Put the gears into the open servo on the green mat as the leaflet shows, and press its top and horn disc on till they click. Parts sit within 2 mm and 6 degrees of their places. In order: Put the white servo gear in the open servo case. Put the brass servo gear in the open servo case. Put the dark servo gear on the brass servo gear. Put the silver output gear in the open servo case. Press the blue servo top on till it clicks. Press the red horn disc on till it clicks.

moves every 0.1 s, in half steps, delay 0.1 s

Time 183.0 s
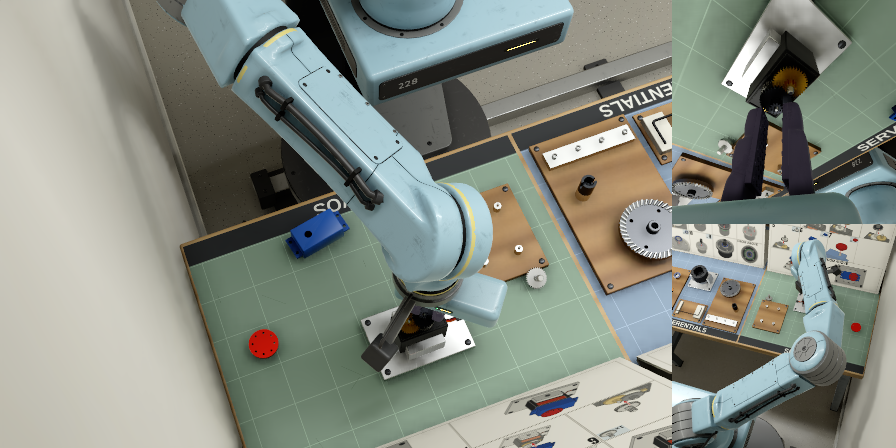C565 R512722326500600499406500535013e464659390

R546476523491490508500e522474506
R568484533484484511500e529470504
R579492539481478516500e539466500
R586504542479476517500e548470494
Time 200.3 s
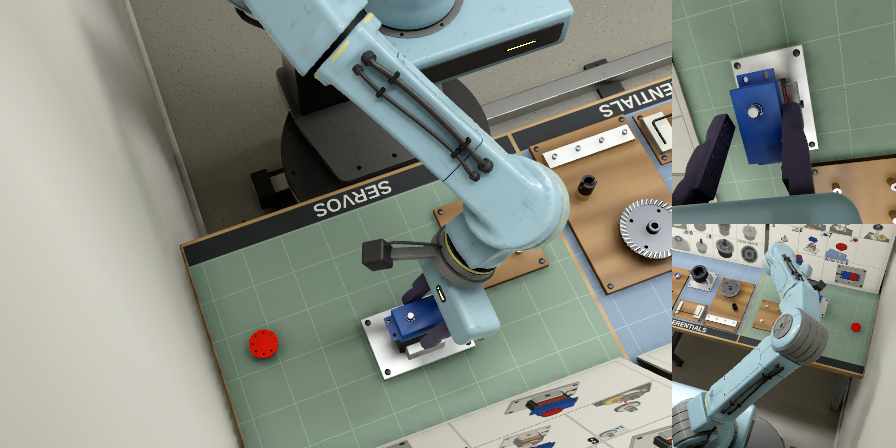C565 R509726328455588484467500594040e477651387

R500480502
R494470501
R486466503498498502500e494482520
R469472506499492504500
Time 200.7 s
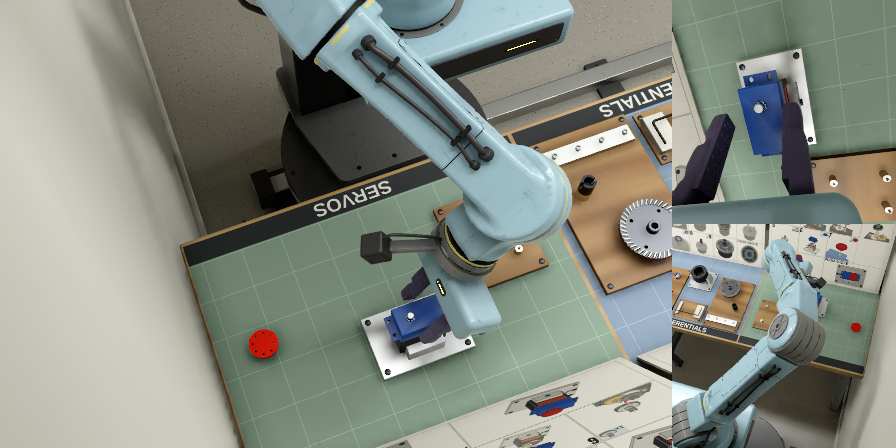C565 R507720328455588483466501594040e477648391

R445486511497484507500
R423500514496478511500
R413512514495472513500e444494548
R410524508493470514500e438504547
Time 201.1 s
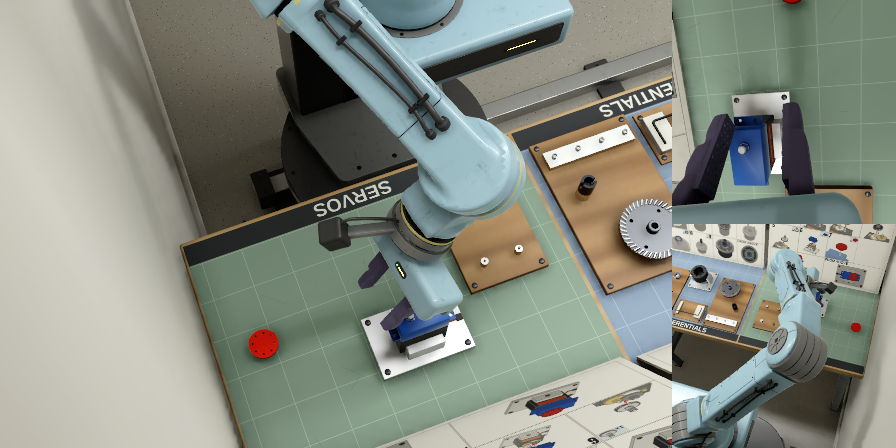C565 R490720331452583471449500586040e468645400

R407532507491470514500e440508545
R414538501490470512500e444514538
R425540495492472510500e449522529
R441540490494480509500e458528517
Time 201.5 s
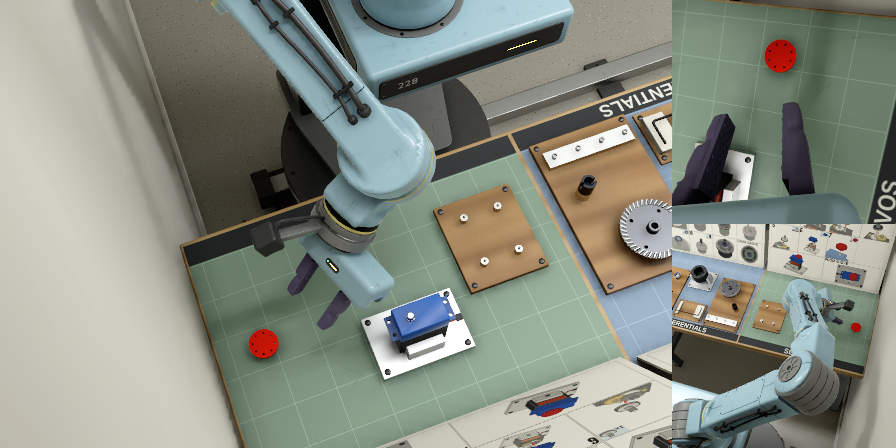C565 R472728331452576456432500574040e455648408

R461534488495488505500
R477524488498494502500
R486514493
R493512493
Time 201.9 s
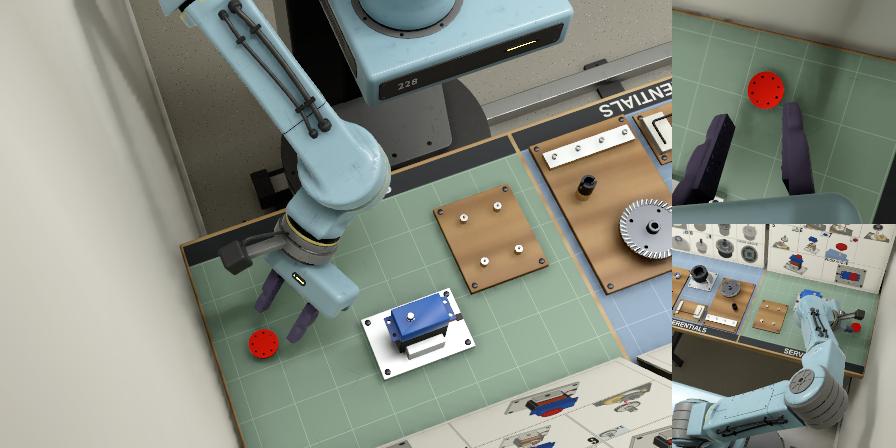C565 R467733329453575454429499571040e451652408

R495506495
R498502498
R500502500
hold
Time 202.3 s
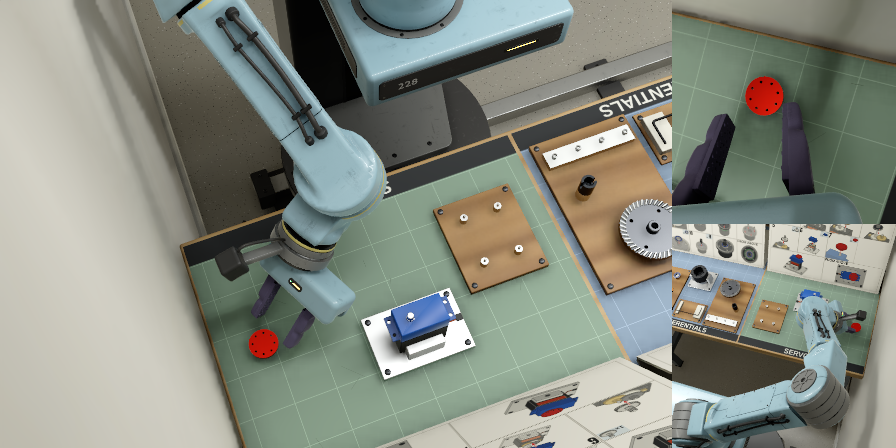C565 R466734328453575454429499571040e451653408

hold
hold
R493510493498500500500
R483520489
R483522487
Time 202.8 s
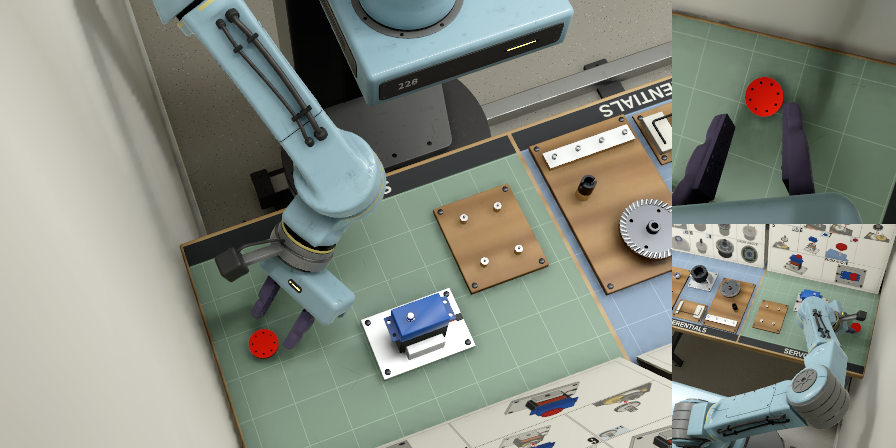C565 R465735327452574453430500571040e450655407

R487518488
R494514491
R496508493
hold
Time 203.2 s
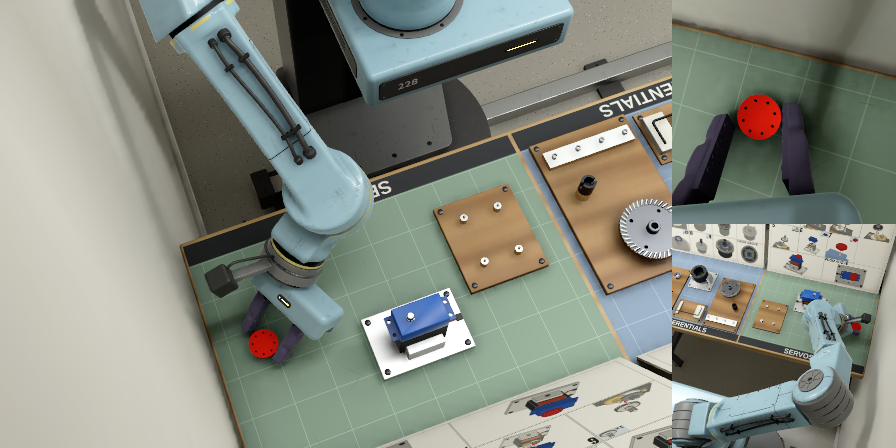C565 R463739325452574453429500571040e449657405

R500502498
R500502500500500500460
hold
R500500500
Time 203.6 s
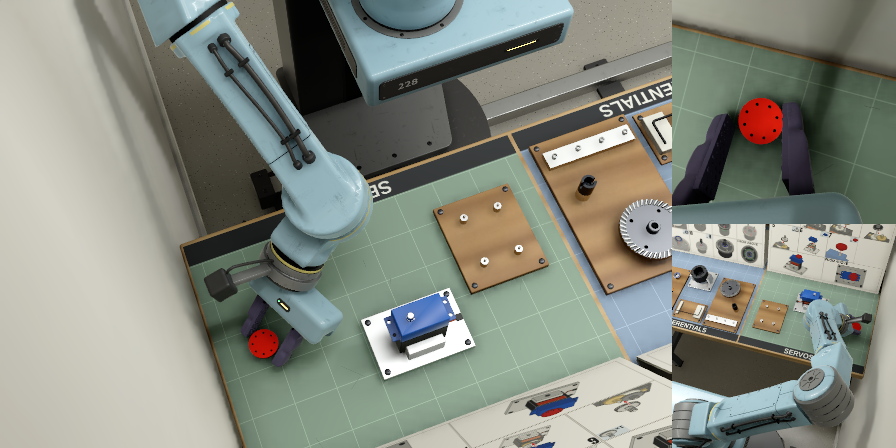C565 R463739325452574453429500571034e449658405

hold
hold
hold
R500496500
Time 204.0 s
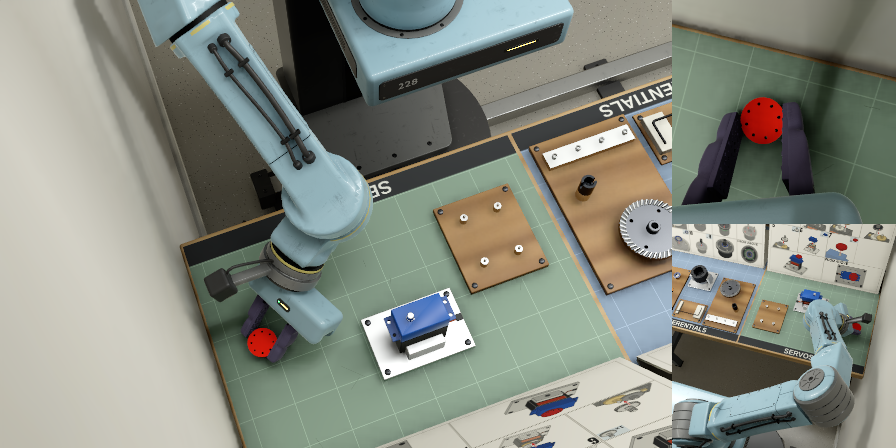C565 R463739325452574453429500571032e449658405

R502482500e498494509
R506464501500498500500e501484514
R523444502500492500500
R543430499500486500500
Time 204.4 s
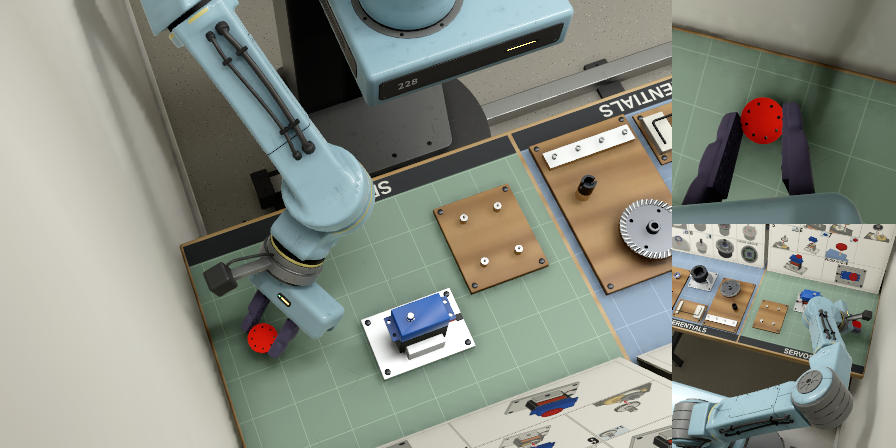C565 R465732325454574452428500569032e450653408

R565430499500482500500e528456517
R580438500500480500500e531464510
R592448500500480500500e535468499
R598460501500480500500e537474490
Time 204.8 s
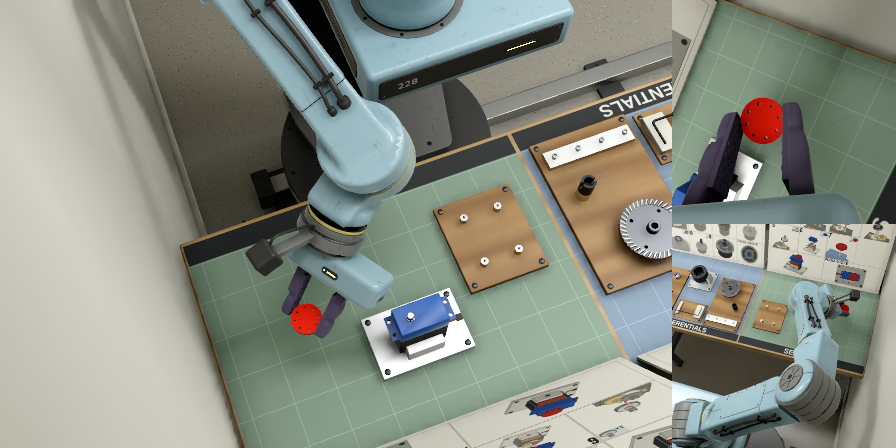C565 R482718325461574445418500558032e457645410

R594474499500482500500e535484483
R588484501500484500500e534490479
R567498501502490500500e528496478
R545508501502494500500e520502480
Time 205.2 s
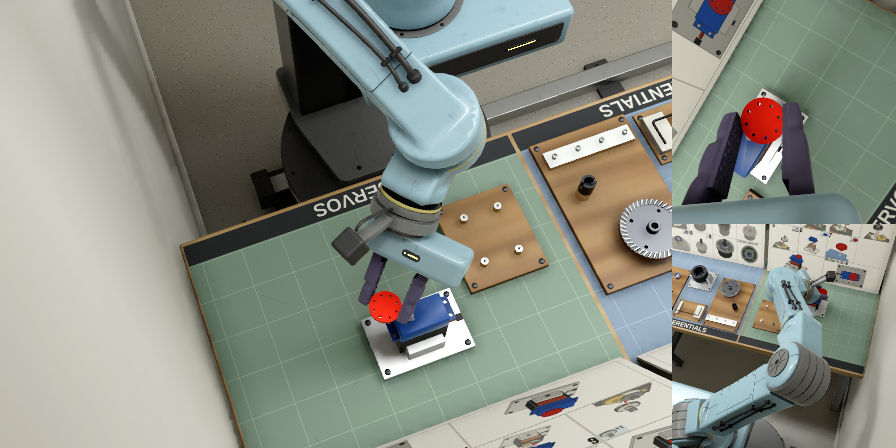C565 R500714325468574442412500548032e465642406

R524514499e509506484
R510514500
R502512500
R500508500
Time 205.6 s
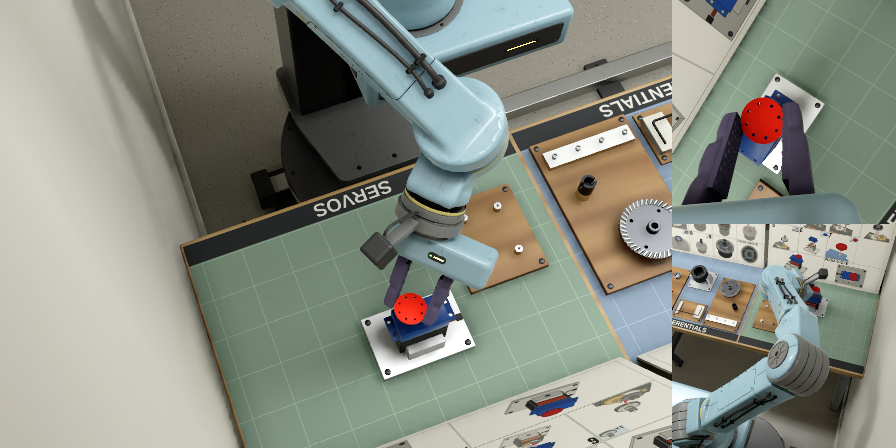C565 R504717324468575441412499547032e466643403

hold
hold
hold
R502504500495502495500
R502508500493502493500
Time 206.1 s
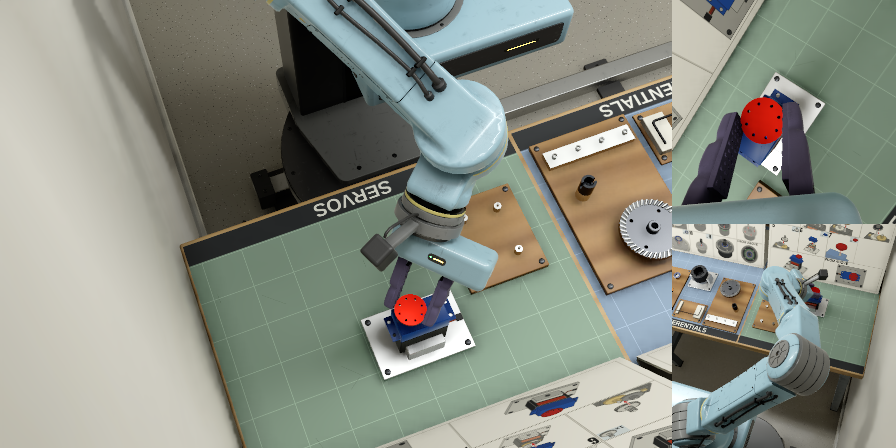C565 R504718324469574441412502548032e466644403

R500508500495500495500
R500506500
R500506500
R500508500
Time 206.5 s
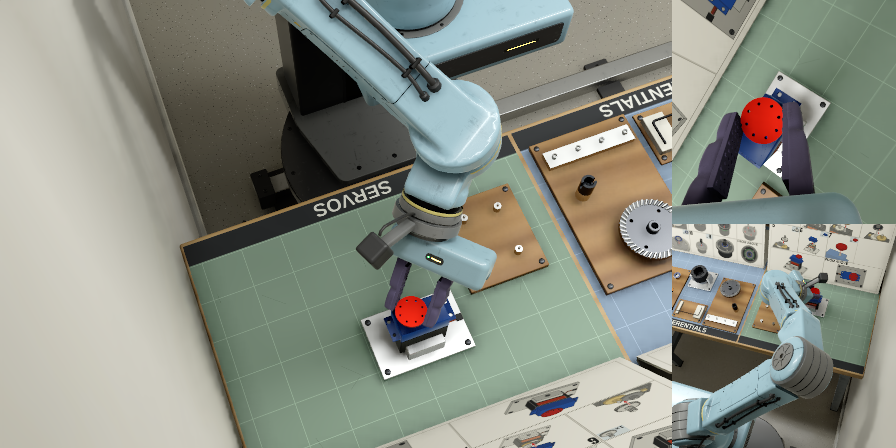C565 R504719324471574439412505548032e464645402

R500508500
R500506500500500500510
R500502500500500500508
hold
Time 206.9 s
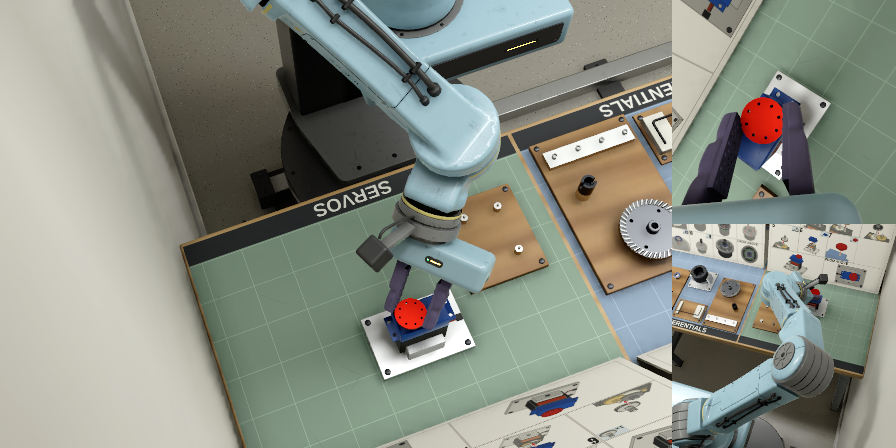C565 R504721324471574439412504548040e464646402

hold
hold
R498496500
R496492503
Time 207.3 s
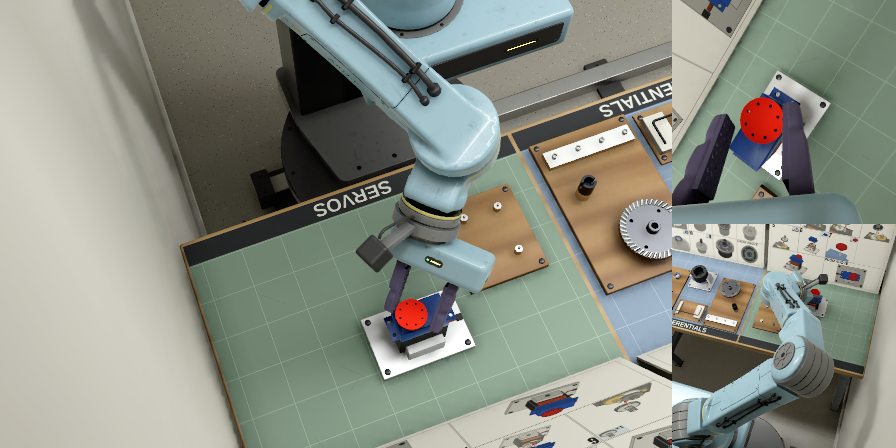C565 R504720324471574439412505548040e464645402

R498486502
R502484498
R518490486e512502487
R530498478e521510471
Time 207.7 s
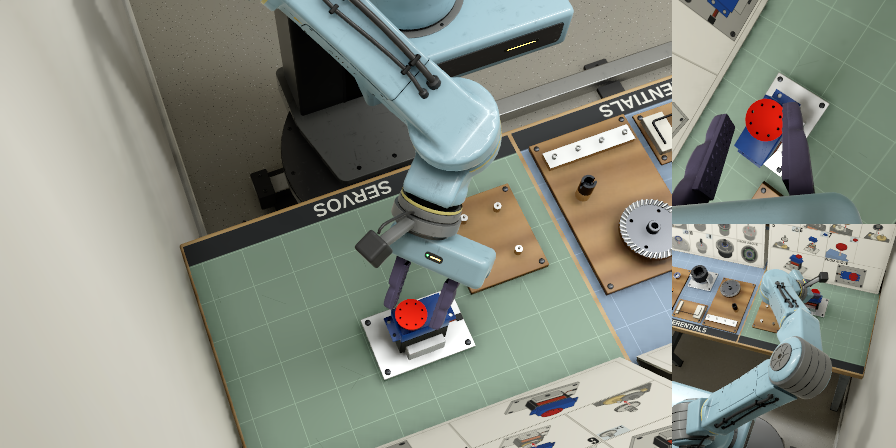C565 R505718324471574439412505547040e465644402

R523502483e518508476
R507504494
R500506500
R502512500
